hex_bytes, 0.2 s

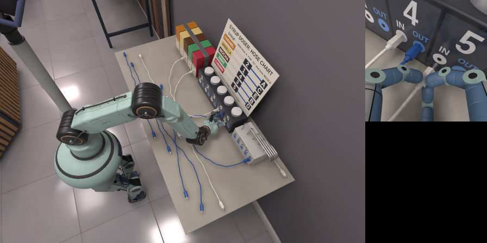R 197 1037 581, 56 55 62, 60 25 -76, 9, tips 0 -14 133, 7 4 129, -12 10 133. Base. Camera 1086, 0 87 49, 100 1 0

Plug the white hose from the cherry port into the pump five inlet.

837815833800800800FFF80080D8007F38008008008007F3800800800
